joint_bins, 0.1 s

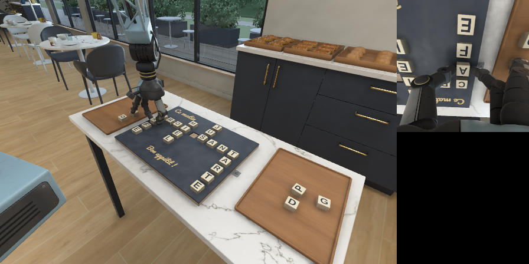R joints 7 42 12 113 -19 27 -52, 663 24 42, 1 -1 -100, 34 94 0, 29, tips 0 -27 176, 30 113 167, 0 25 178, -30 115 165. Torso joints 547. Camera 58 -404 485, 76 29 -58, 36 -93 1

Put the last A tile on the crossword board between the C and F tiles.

128 128 128 128 128 128 128 56 128 126 128 128 128 128 128 130 128 128 128 128 128
